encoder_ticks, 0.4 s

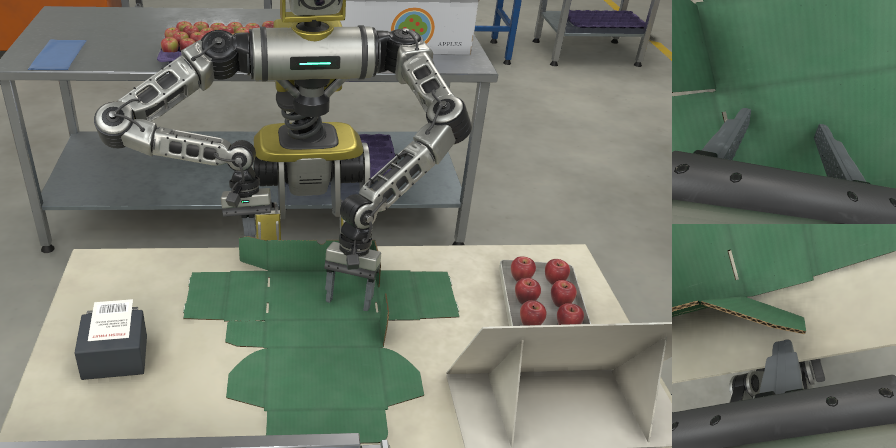R joints 56 56 -92 133 42 -76 88, 314 -168 38, 25 7 -97, -8 -99 -9, 0. L joints 83 13 -115 72 82 -53 41, 523 37 16, 20 -9 -98, -42 -91 0, 75. Torso joints 421. Base. Camera 1730 -169 1062, -81 12 -57, 12 99 3
2688,2687,998,3565,2521,1189,3050,0,2993,2191,737,2869,2986,1450,2513,75,421,0,0,2048

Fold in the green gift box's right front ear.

2680,2663,1000,3512,2503,1211,3040,0,2972,2184,729,2848,2985,1458,2505,75,420,0,0,2048
